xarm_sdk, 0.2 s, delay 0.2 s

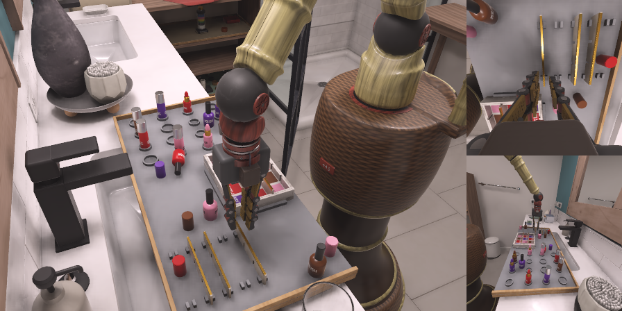R 600 155 80, 0 0 -100, 99 -15 0, 20. Base. Camera 874 585 648, -40 -67 -63, -86 52 0
arm.set_servo_cartesian([600.2, 155.0, 79.6, 179.7, -0.1, 81.5])
arm.set_gripper_position(128)
base.move(0.0, 0.0, 0.0)

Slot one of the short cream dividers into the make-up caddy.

arm.set_servo_cartesian([599.6, 154.2, 56.8, 179.8, -0.1, 81.5])
base.move(0.0, 0.1, 0.0)
